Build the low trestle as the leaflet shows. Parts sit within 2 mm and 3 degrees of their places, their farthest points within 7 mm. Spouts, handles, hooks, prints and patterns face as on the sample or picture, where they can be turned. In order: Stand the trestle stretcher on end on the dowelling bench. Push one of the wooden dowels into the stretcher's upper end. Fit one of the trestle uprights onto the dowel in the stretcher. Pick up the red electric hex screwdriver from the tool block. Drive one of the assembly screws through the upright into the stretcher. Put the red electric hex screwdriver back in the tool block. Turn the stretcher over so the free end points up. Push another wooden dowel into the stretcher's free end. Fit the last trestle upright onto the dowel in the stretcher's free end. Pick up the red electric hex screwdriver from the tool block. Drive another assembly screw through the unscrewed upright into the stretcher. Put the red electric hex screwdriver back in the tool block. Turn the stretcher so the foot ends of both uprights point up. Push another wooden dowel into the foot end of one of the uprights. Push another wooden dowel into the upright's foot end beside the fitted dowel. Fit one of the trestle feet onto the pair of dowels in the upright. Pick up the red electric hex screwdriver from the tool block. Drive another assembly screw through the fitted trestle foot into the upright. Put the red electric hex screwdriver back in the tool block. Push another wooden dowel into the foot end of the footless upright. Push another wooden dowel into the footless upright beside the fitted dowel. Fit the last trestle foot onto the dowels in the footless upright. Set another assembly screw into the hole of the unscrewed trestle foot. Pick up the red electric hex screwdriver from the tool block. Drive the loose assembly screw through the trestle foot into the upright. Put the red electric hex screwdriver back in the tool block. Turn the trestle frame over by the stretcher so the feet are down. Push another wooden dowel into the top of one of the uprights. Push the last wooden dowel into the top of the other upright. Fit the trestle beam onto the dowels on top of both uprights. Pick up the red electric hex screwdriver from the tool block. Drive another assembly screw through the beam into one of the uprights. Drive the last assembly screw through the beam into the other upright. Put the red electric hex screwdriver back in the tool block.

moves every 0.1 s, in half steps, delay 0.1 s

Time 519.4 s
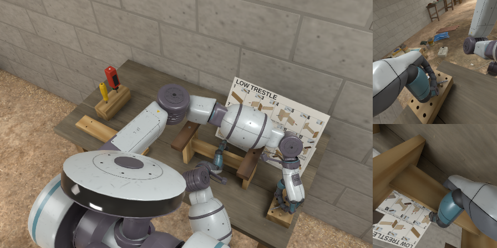C550 R523781450543483589507599515024t521529650i529581651m506566651e524818310 L574789387481598491458501591000t524452633i528435635m509445584e473708445

L512494509t500505500i499492500m500502505
L514492510t500508500i498489500m500502505e512492493
L512494509i499490500m500501505
hold
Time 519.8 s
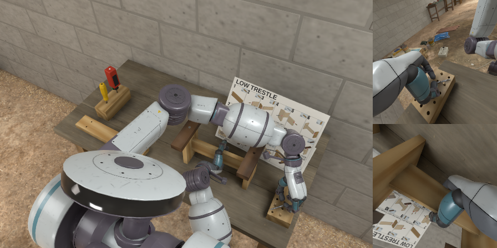C550 R523781450543483589507599515024t521529650i529581651m506566651e524818310 L577788389481598491458501591003t524459633i527425635m509447590e475707444

L501500502m500498503
hold
hold
hold
hold
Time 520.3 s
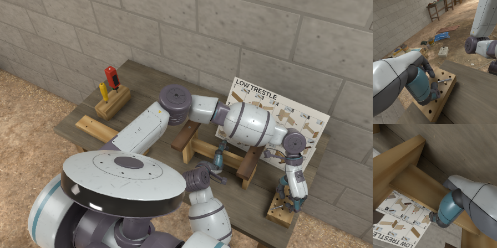C550 R523781450543483589507599515024t521529650i529581651m506566651e524818310 L577788389481598491459501591006t524461633i527422635m509445593e475707444

hold
L499502498500504500500
L496504493500510500500
L496506491502512500500
L496506493502512500500
L494506492500514500500
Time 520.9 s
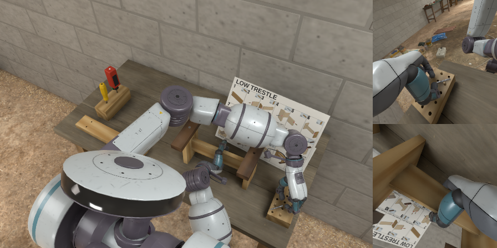C550 R523781450543483589507599515024t521529650i529581651m506566651e524818310 L576789388481598493465500594006t524461633i527422635m509445593e477709443

L494506492500514502500e508520492
L496512493500510502500e506528493
L497516495500508500500e503528495
L499516498e501526496
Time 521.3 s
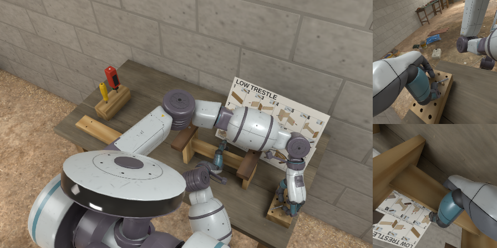C550 R523781450543483589507599515024t521529650i529581651m506566651e524818310 L575791387480598494473500596006t524461633i527422635m509445593e478714441

L498516500e499528498
L500514500e496528499
L500512500e500522498
L500506500e498512500
